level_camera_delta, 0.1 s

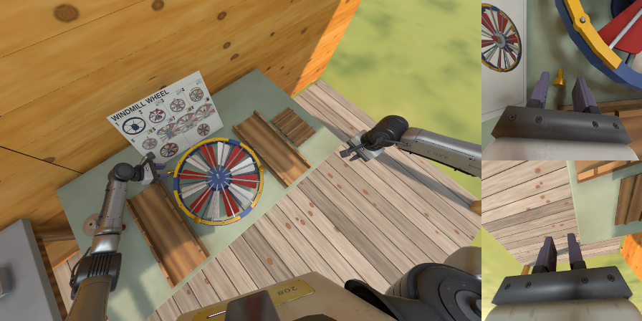R 441 607 264, -1 100 0, -56 0 83, 22. L -363 753 239, 58 75 31, 47 -1 -88, 42. Base. Head -15 69. Camera 800, 0 93 36, 100 0 0

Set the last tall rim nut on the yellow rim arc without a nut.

R500500500 L500505500500500500500 B500500500
